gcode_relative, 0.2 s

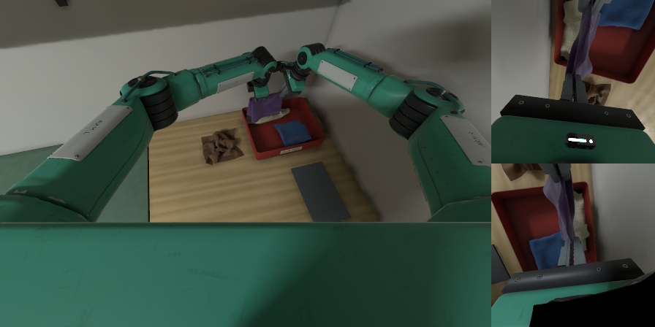R 802 -159 242, 24 29 -93, 92 23 31, 4. L 776 -49 241, 31 3 -95, -92 -23 -31, 4. Base. Head 0 60. Camera 125 -2 815, 50 0 -87, 0 -100 0

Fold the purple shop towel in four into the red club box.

T1 G91 G1 X3.9 Y-2.0 Z-5.1 A0.0 B-0.2 C0.0 S3.8
T2 G91 G1 X4.0 Y-1.9 Z-5.2 A-0.1 B-0.2 C0.0 S2.1
